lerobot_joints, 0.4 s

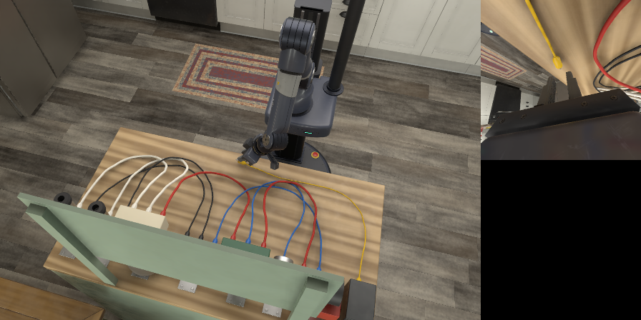R joints 3 34 108 -43 53 132, 392 -136 59, -13 -54 -83, 97 -23 0, 24. Torso joints 578. Base. Camera 1177 76 1288, -52 -15 -84, -26 97 -1
{"j1.pos": 2.6, "j2.pos": 34.4, "j3.pos": 108.2, "j4.pos": -42.8, "j5.pos": 53.3, "j6.pos": 132.0, "grip.pos": 21, "t1.pos": 577.6, "forward.pos": 0.0, "left.pos": 0.0, "turn_left.pos": 0.0}

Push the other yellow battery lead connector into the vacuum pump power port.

{"j1.pos": 2.8, "j2.pos": 38.3, "j3.pos": 108.5, "j4.pos": -45.2, "j5.pos": 50.2, "j6.pos": 135.6, "grip.pos": 21, "t1.pos": 577.6, "forward.pos": 0.0, "left.pos": -0.2, "turn_left.pos": 0.0}
